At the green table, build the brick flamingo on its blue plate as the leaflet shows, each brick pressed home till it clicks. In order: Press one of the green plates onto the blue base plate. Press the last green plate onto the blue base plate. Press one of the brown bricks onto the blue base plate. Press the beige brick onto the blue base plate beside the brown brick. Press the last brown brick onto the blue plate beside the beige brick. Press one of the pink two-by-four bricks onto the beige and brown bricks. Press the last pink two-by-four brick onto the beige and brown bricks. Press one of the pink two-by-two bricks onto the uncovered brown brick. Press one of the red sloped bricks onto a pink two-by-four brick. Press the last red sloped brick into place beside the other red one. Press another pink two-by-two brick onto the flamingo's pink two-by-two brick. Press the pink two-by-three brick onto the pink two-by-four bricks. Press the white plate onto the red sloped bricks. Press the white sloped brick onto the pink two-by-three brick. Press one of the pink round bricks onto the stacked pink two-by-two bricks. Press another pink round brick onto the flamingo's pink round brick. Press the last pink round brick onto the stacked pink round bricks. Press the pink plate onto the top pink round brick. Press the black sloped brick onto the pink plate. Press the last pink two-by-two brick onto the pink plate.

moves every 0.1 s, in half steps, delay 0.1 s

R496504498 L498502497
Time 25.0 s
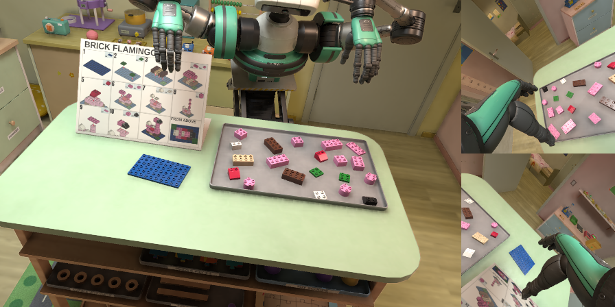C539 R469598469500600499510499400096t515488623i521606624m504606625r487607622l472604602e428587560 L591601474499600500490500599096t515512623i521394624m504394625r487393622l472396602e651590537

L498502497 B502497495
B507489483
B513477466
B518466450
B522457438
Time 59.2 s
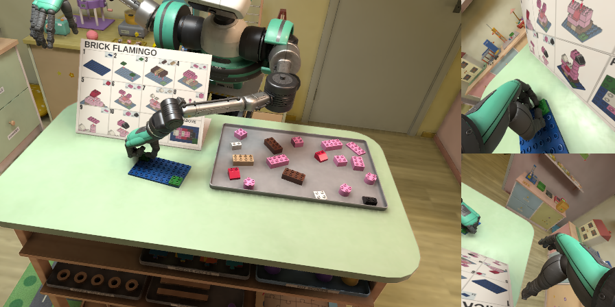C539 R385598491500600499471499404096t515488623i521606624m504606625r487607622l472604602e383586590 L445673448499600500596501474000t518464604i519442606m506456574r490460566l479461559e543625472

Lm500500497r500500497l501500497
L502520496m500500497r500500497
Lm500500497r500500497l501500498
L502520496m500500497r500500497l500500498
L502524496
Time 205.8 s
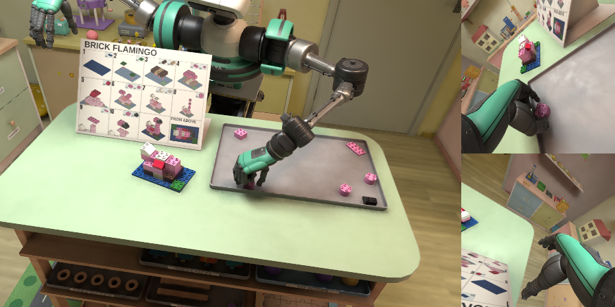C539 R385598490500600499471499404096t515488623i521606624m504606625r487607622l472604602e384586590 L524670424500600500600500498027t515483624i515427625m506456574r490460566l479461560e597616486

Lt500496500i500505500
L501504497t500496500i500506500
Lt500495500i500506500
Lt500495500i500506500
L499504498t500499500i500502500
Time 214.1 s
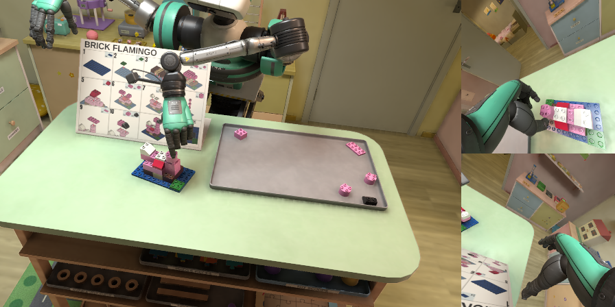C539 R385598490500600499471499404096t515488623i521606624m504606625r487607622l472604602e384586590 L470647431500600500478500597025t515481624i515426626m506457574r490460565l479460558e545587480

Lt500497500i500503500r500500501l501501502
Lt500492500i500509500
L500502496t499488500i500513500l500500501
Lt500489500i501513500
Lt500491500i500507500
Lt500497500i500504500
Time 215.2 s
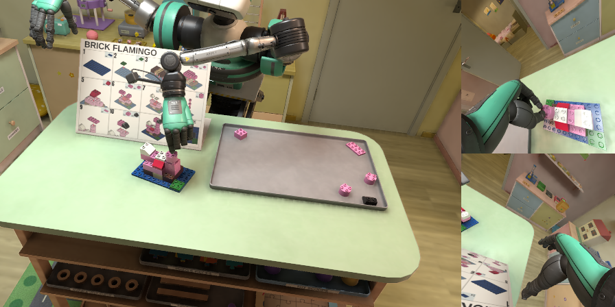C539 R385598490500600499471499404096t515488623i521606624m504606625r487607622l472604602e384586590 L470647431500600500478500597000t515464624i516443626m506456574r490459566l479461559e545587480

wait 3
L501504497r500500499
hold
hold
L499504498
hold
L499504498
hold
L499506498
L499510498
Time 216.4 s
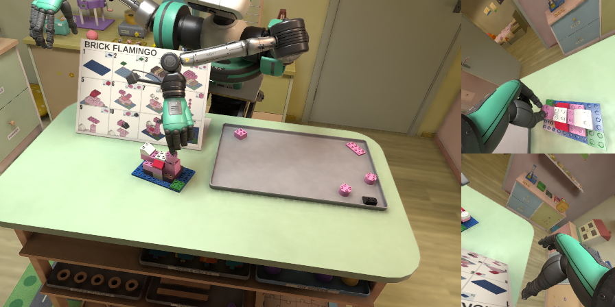C539 R385598490500600499471499404096t515488623i521606624m504606625r487607622l472604602e384586590 L470648431500600500478500597000t515464624i516443625m506456574r490460566l479461559e545587480

L501516497
L501520497
L501526497
L501532497
L501538495
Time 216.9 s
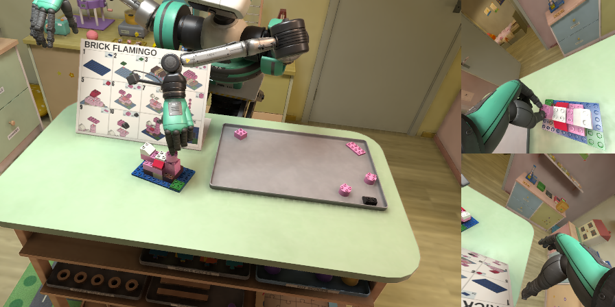C539 R385598491500600499471499404096t515488623i521606624m504606625r487607622l472604602e384586590 L470648431499600499478500598000t514464624i516442626m506456574r490460566l479461559e545588480

L501540495
hold
hold
L501544495t501502501
L502546496
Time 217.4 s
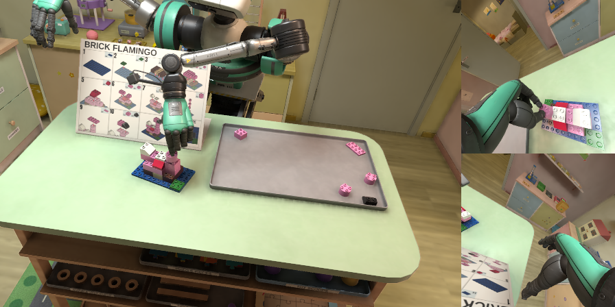C539 R385598491500600499471499404096t515488623i521606624m504606625r487607622l472604602e384586590 L470648431498600499478500598000t514463624i516441626m506456574r490460566l479461559e545588479

Li500502500
Lt502503502
L503546493
hold
Lt503504502i500502499
L501550495i500502499
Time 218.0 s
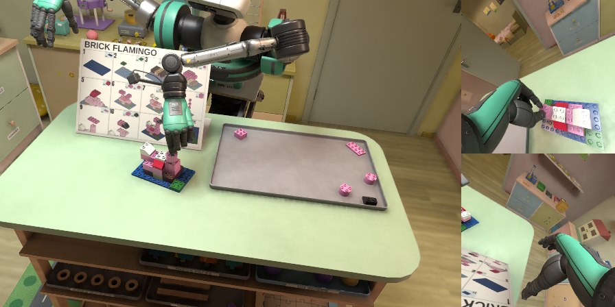C539 R385598492500600499471499404096t515488623i521606624m504606625r487607622l472604602e384586590 L470648431498600499478500598000t514463624i516442626m506456574r490460566l479461559e545588479

L501552495t503504501
hold
hold
hold
L501530497i499500500
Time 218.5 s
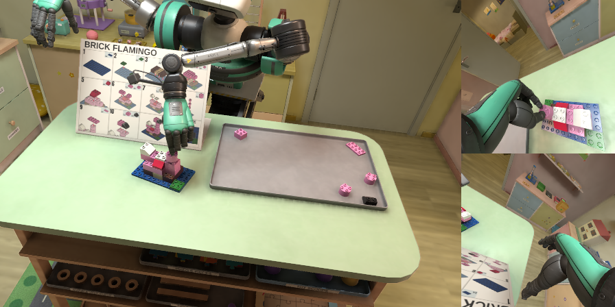C539 R385598492500600499471499404096t515488623i521606624m504606625r487607622l472604602e384586590 L470648431498600499478500597000t514465624i516443625m506456574r490460566l479461559e545588479

L501510497
L500506496t504503501
L499506498i500499500
Lt504501501i500499500
Lt502500500
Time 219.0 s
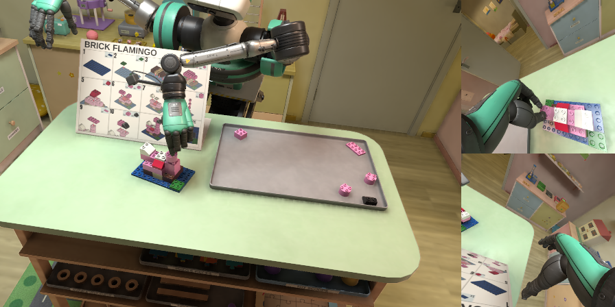C539 R385598490500600499471499404096t515488623i521606624m504606625r487607622l472604602e384586590 L470648431500600500478500597002t517467625i516443625m506456574r490460566l479461559e545588479

Lt501502500i500497500
L498502497t500508500i499491500e500486507
L500494496t499513499i499488500e499488505
L498492497t498509499e503490505
L501500497t498503499
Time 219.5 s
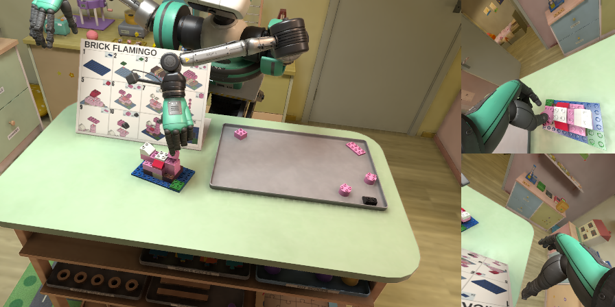C539 R385598491500600499471499404096t515488623i521606624m504606625r487607622l472604602e384586590 L470647431500600500478500597017t517476625i515433625m506456574r490460566l479461559e545587480

Lt499499500
Lt499498500
hold
hold
hold
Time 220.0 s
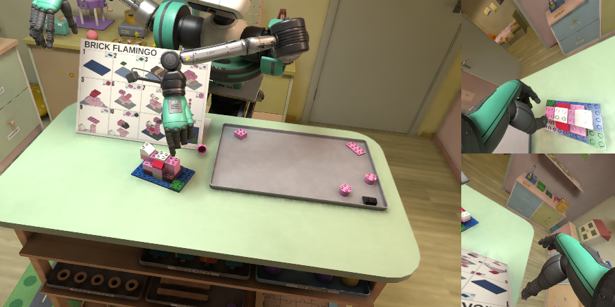C539 R385598491500600499471499404096t515488623i521606624m504606625r487607622l472604602e384586590 L470646431500600500478500597018t515476624i515430625m506456574r490460566l479461559e545587480

hold
hold
L499506498
hold
hold
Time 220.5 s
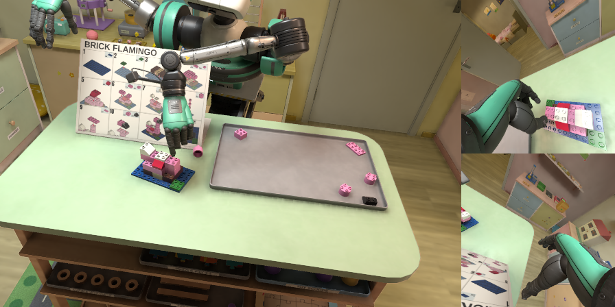C539 R385598490500600499471499404096t515488623i521606624m504606625r487607622l472604602e384586590 L470647431500600500478500597018t515476624i515430625m506456574r490460566l479461559e545587480

hold
hold
hold
hold
hold
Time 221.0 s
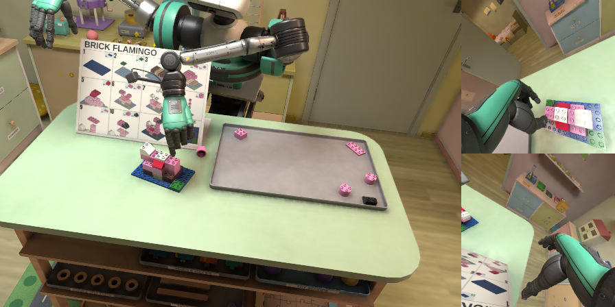C539 R385598490500600499471499404096t515488623i521606624m504606625r487607622l472604602e384586590 L470647431500600500478500597018t515476624i515430625m506456574r490460566l479461559e545587480

hold
hold
hold
hold
hold
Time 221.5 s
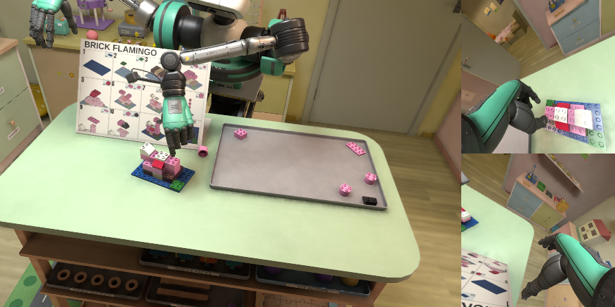C539 R385598490500600499471499404096t515488623i521606624m504606625r487607622l472604602e384586590 L470647431500600500478500597018t515476624i515430625m506456574r490460566l479461559e545587480

L502494503500508500500t500505500i500495500
L506484510500520500500t500508500i500492500
L515486521500540500500
L523496530500558500500e585490505
L528502535500568500500e596496508
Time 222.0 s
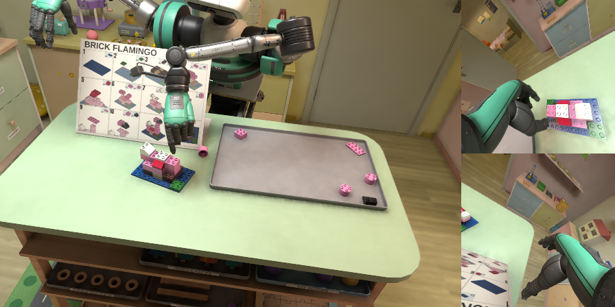C539 R385598490500600499471499404096t515488623i521606624m504606625r487607622l472604602e384586590 L472644434500600500498500600029t515483624i515423625m506456574r490460566l479461559e556585480

L527504537501570502500
L527508537503572501500
L527508537502572499500
L526510538499572494500e574522514
L527512540495572491500e560520515
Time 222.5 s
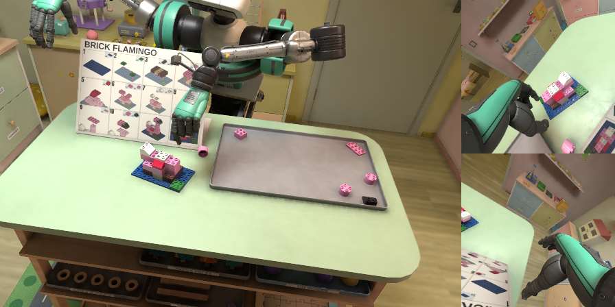C539 R385598490500600499471499404096t515488623i521606624m504606625r487607622l472604602e384586590 L479645445501600499557500582030t515484624i515423625m506456574r490460566l479461559e577590482

L527516540490572492500e556524515
L527524540490572492500e552530513
L527536540489572493500e550532514
L526544538487568494500
L521556531488554496500
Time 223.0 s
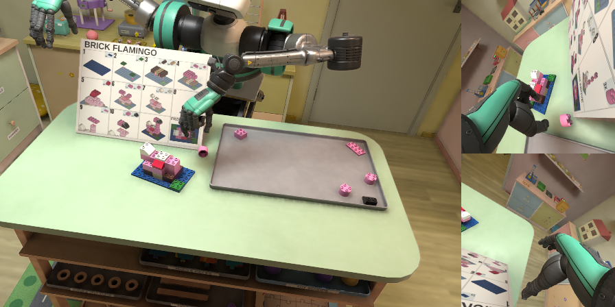C539 R385598490500600499471499404096t515488623i521606624m504606625r487607622l472604602e384586590 L486650455504599487595501532030t515484624i515423625m506456574r490460566l479461559e590598485

L512556521489536497500
L505540509492518498500
L501518502
hold
hold
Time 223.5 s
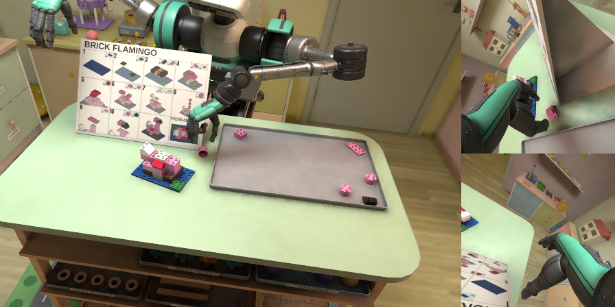C539 R385598490500600499471499404096t515488623i521606624m504606625r487607622l472604602e384586590 L488659459502598479600500510030t515484624i515423625m506456574r490460566l479461559e593603486

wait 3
L501502497
hold
hold
L499502498
hold
L499504498
L501508497500504500500
L502514496500506500500
L502526496
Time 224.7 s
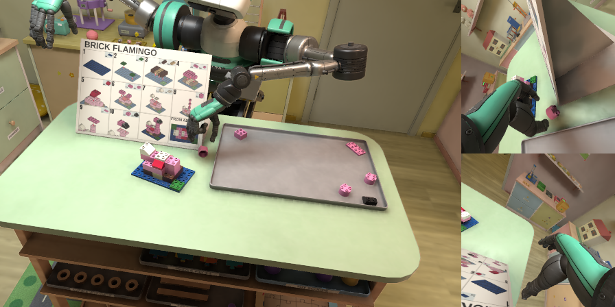C539 R385598490500600499471499404096t515488623i521606624m504606625r487607622l472604602e384586590 L488659459502598479600500508030t515484624i515423625m506456574r490460566l479461559e593603486

L502538499
L500546500
L499544498
L499534498
L501520497e501496502
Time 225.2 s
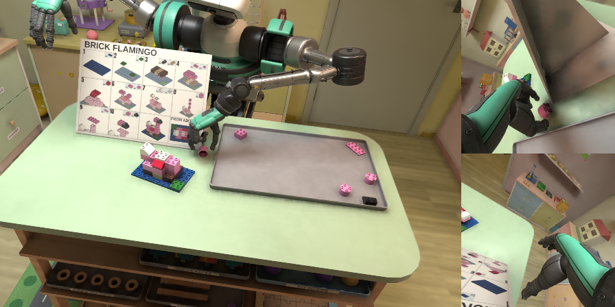C539 R385598490500600499471499404096t515488623i521606624m504606625r487607622l472604602e384586590 L489668459502598479600500507030t515484624i515423625m506456574r490460566l479461559e593607484

L499510498
L499504498
hold
hold
Lt500496500i500502500
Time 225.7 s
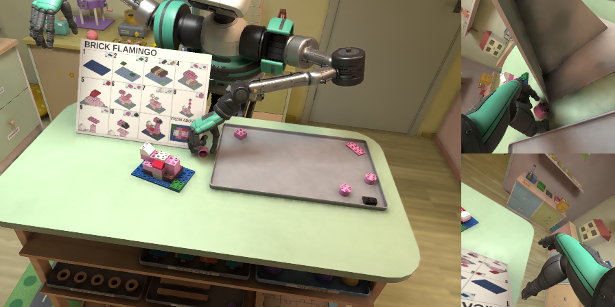C539 R385598490500600499471499404096t515488623i521606624m504606625r487607622l472604602e384586590 L489670459502598479600500507030t515484624i515423625m506456574r490460566l479461559e592606484

Lt500494500i500504500
Li500504500
Lt500496500i500504500
Lt500496500i500504500
Li500504500
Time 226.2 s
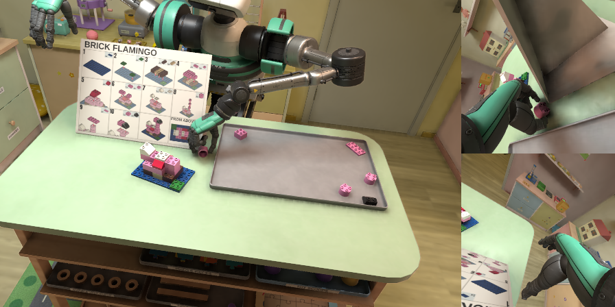C539 R385598490500600499471499404096t515488623i521606624m504606625r487607622l472604602e384586590 L489670458502598479600500507021t515477624i515427625m506456574r490460566l479461559e592606484

Lt500496500i500504500
Lt500496500i500504500
Lt500499500i499500500
Lt500495499i500505499m500500499
Lt501488497i502512497m500500497r500500497l500500498
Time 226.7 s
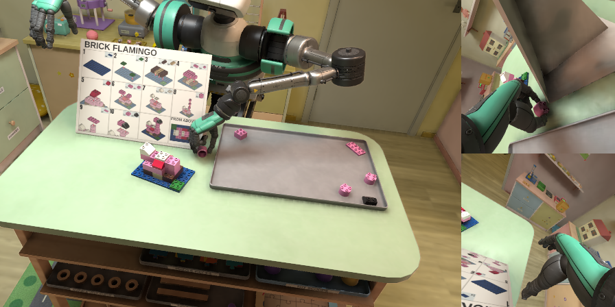C539 R385598490500600499471499404096t515488623i521606624m504606625r487607622l472604602e384586590 L489670459502598479600500507016t515474624i515430625m506456574r490460566l479461559e592606485

Lt501484495i502517495l501500497
Lm500500497r500500497
Lt501484496i502516496m500500497r500500497l501499498
Lm500500497r500500497l500500498
Lm500500497r500500497l500500498
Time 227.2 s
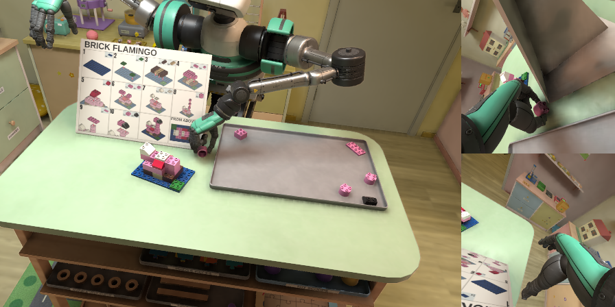C539 R385598490500600499471499404096t515488623i521606624m504606625r487607622l472604602e384586590 L489670458502598479600500507014t515473624i516432625m506456569r490460561l479460555e592606485

Lm500500497r500500497l500500498
hold
Lm500500497r500499498l500499498
hold
hold
L503482493509500499500m500499498r499499499l500499499
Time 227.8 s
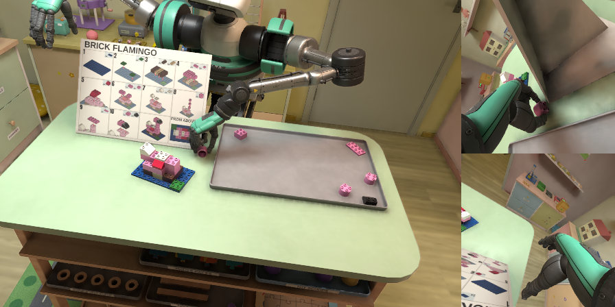C539 R385598490500600499471499404096t515488623i521606624m504606625r487607622l472604602e384586590 L489670458502598479600500507014t515473624i516432625m506456564r490459558l479459552e592606485

L511462487517500501500
L523460484527498502500
L537474484535494504500t502484495r500499499
L543482483540492504500
L545484482540494504500
